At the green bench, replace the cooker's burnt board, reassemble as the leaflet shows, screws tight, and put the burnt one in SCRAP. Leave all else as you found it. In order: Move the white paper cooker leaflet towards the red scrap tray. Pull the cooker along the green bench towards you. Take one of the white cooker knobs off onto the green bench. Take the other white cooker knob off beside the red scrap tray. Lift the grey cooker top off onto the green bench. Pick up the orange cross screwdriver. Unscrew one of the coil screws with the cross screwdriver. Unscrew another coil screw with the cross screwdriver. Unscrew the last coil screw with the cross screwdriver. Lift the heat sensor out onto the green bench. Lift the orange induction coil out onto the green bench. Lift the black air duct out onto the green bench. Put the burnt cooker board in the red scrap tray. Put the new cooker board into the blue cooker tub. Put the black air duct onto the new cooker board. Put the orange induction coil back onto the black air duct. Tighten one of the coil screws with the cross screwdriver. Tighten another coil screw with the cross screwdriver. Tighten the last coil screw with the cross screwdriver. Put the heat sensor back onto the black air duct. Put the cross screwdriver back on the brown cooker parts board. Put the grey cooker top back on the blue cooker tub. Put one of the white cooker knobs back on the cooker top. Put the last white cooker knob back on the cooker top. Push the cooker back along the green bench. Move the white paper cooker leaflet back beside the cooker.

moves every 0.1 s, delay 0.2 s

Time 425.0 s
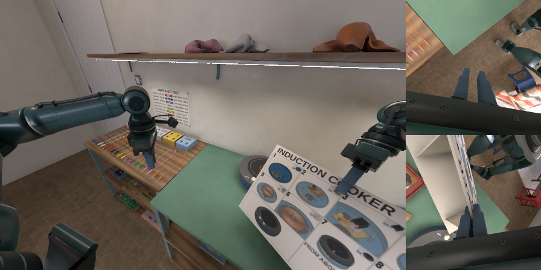C531 R589577309457587475425450457003e621526248 L456580333500600500517500402016e389536301

B503510573
B503509575
B503509574
B503509570
B503508561
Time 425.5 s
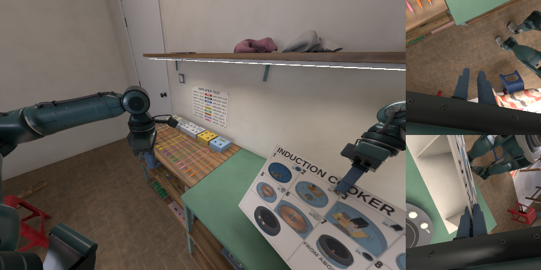C531 R589577309456586475425450457003e622526244 L456580333500600500517500402016e392536304

B502507551
B501505539
B501503524
B501501510
hold
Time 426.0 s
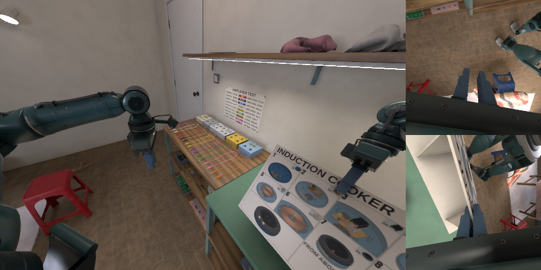C531 R589577309456586475425450457003e621526248 L456580333500600500517500401016e389536301

hold
hold
hold
hold
hold
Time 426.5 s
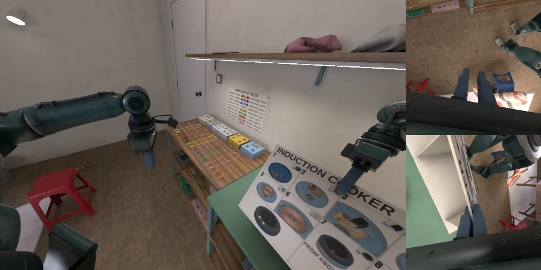C531 R589577309456586475425450457003e621526248 L456580333500600500517500401016e389536301

R502500501
R511504505
R519511510
R517522509
R510531505
R503535501
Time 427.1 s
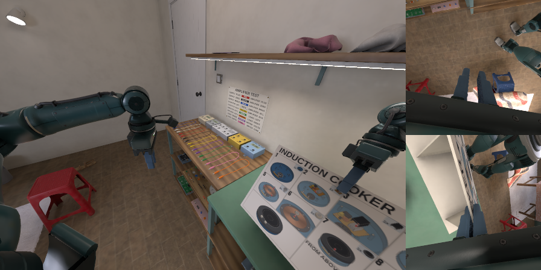C531 R595581311456586475425450457003e620529251 L456580333500600500517500401016e389536301

R500535499
R500530499
R500524499
R500516500
R499510500
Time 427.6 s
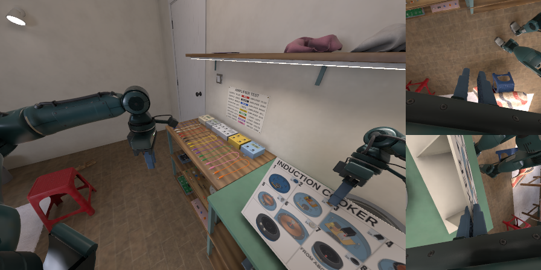C531 R596598312456587475425450457003e620536252 L456580333500600500517500401016e389536301

R500505499
R500503499498500499537
R500502499
hold
hold
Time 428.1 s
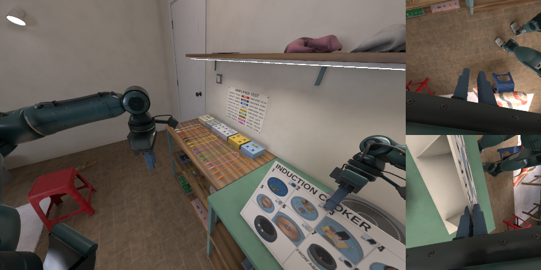C531 R596602312456587477425451457008e621538252 L456580333500600500517500401016e389536302

hold
hold
hold
hold
R510479506 L500500500500500500540
R518458510500500500540 L500500500500500500540
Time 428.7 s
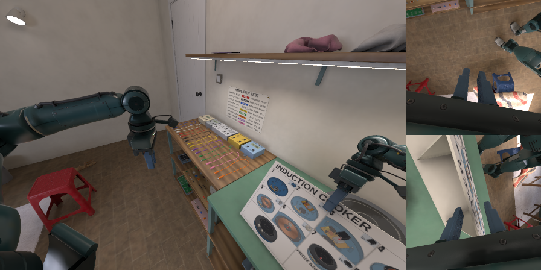C531 R596602312457587475424450457040e620538253 L456580333500600500517500401016e389536301

R510446506 L500500500500500500540
R493449495 L500500500500500500540
R475460485 L500500500500500500540
R463474477 L500500500500500500532
R456494472e509489477
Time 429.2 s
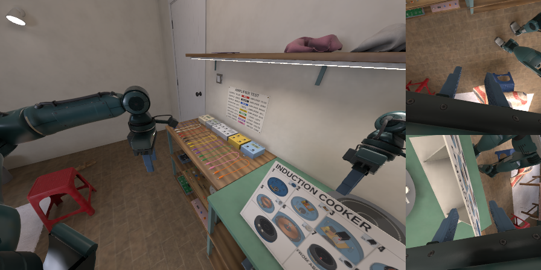C531 R598581313457587475425450457066e620528250 L456580333500600500517500402053e389536301

R457507472
R471509481
hold
L500500500
hold
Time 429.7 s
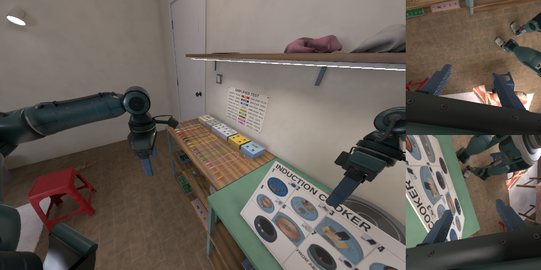C531 R579579301457587475424450457080e624526243 L456580333500600500517500401080e389536302

hold
hold
hold
hold
hold
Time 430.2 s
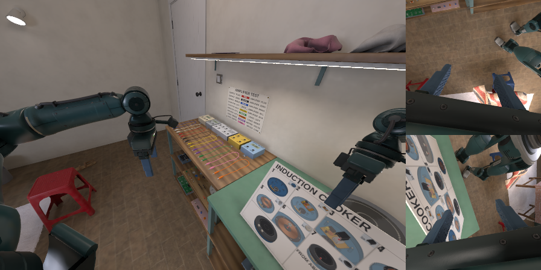C531 R579579301456586475425450458080e623526243 L456580333500600500517500401080e389536302

hold
hold
hold
hold
hold
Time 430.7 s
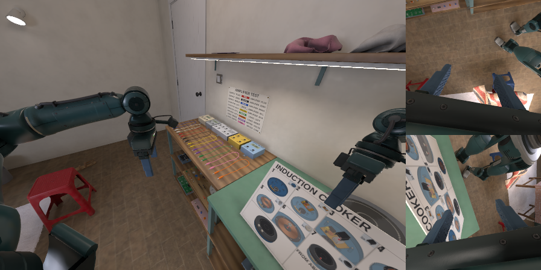C531 R579579301456586475425450458080e623526243 L456580333500600500517500402080e389536301

done
